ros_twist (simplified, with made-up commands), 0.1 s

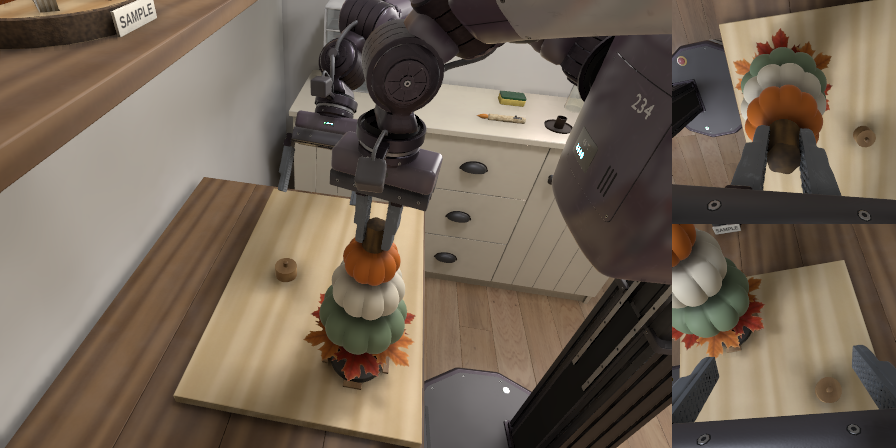R 511 -39 250, 10 64 -77, 99 -15 0, 110. L 420 117 308, 0 0 -100, 96 -28 0, 23. Camera 445 497 649, 5 -75 -66, -99 -11 5

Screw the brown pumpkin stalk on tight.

right_twist: {linear: {x: 0.003, y: -0.003, z: -0.001}, angular: {x: 0.00, y: 0.00, z: 0.00}}
right_gripper: {position: 0.110}
left_twist: {linear: {x: 0.000, y: 0.000, z: 0.000}, angular: {x: 0.00, y: 0.00, z: -2.06}}
left_gripper: {position: 0.012}
